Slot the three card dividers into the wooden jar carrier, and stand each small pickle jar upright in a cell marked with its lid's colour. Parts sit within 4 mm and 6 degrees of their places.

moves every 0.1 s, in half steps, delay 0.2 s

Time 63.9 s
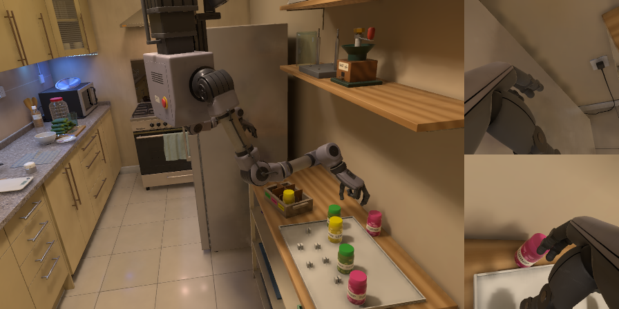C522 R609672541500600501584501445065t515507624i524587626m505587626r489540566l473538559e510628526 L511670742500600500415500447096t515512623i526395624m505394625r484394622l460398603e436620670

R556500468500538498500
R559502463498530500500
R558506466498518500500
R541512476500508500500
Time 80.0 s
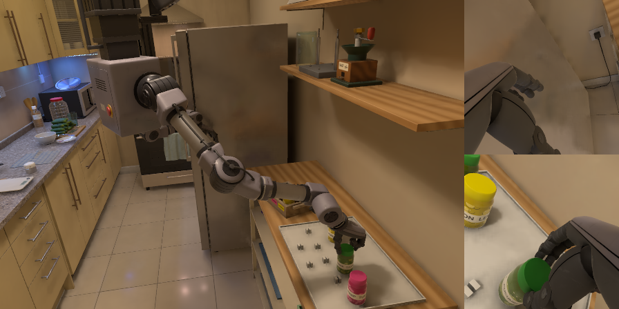C522 R583681479501600500592499539045t515515625i523575626m505575625r489540566l473538559e486603473 L449670729500600500420500440096t515512623i526395624m505394625r484394622l460398603e381620651

Rr500500497
Ri498477494m500478492r500500497l500500498
Rl500500498
R500498500r500500497l500500498
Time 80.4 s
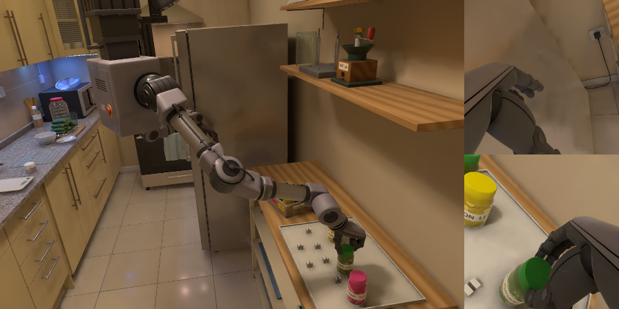C522 R583681479500600500592500539040t514518624i523574625m505573625r489540562l473538556e486603473 L449670729500600500420500440096t515512623i526395624m505394625r484394622l460398603e381620651

R498486500r500501497l500501498
R500470502
R501440504t505541485i498477494m500478492r500501497l500501498
R498416511
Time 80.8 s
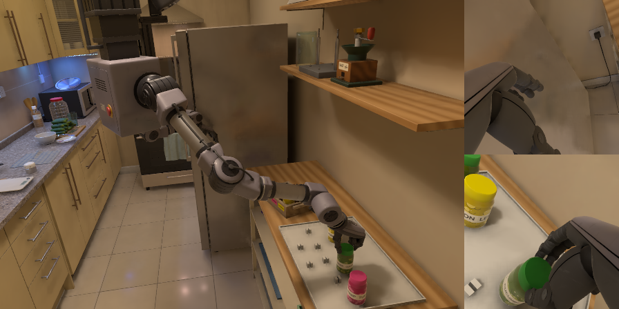C522 R582680479500600500592500539040t514519624i523575626m505574625r488541559l473538554e485602472 L449670729500600500420500440096t515512623i526395624m505394625r484394622l460398603e381620651

R488408536
R479418565500496502500t505539486i498478494m500479492r500501499l500501499
R470436589500492502500l500501499
R464452597502488501500i498479494
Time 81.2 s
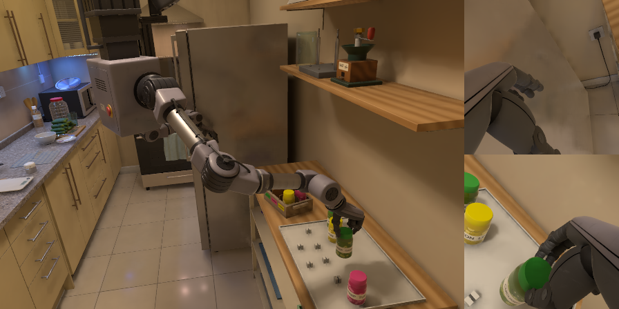C522 R581664484501600499592500539040t514519624i523574626m505574625r488542556l473539552e482595461 L449670729500600500420500440096t515512623i526395624m505394625r484394622l460398603e381620651

R460466606502482500500t505538487r500501500
R462476606500478500500
R463482610500476502500
R463486610502474501500
